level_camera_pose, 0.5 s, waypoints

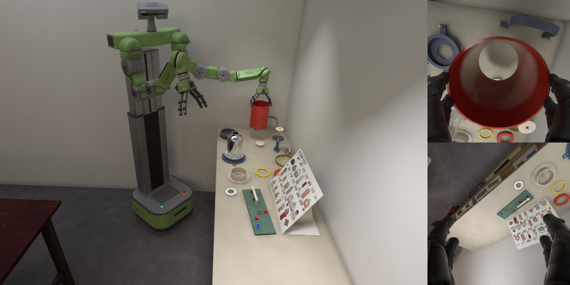R -93 547 1314, 29 91 -29, 67 2 74, 126, tips 18 -74 147, 18 74 147, -18 74 147, -18 -74 147. L 387 794 2028, 0 100 0, 100 0 7, 126, tips 19 76 144, 18 -77 144, -18 -76 145, -18 76 145. Base. Camera 1086, 1 49 87, 100 -2 0
R477637578529591471567502574126t500500500i500500500m500500500r500500500 L597698757500600500600500507126t500500500i500500500m500500500r500500500 B500500500

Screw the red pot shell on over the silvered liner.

L581672720500600500582500557122t498463506i501557505m501557504r501440504
